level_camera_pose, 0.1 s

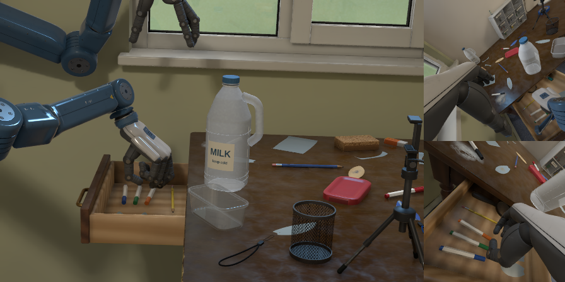R -160 710 1846, -17 99 1, 98 17 -11, 5, tips 25 47 154, 26 86 156, 9 62 105, -14 57 94, -30 56 84. L -127 311 1974, 0 100 0, -99 0 13, 136, tips 21 15 175, 30 -148 177, 6 -149 178, -18 -150 173, -40 -147 146. Camera 1442, 1 29 96, 100 -4 0
R460677711483599501598517489005t500500500i500500500m500500500r500500500l500500500 L468578744500600500401500513136t500500500i500500500m500500500r500500500l500500500

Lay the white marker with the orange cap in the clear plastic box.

R460678711483599501598517489006l501500500
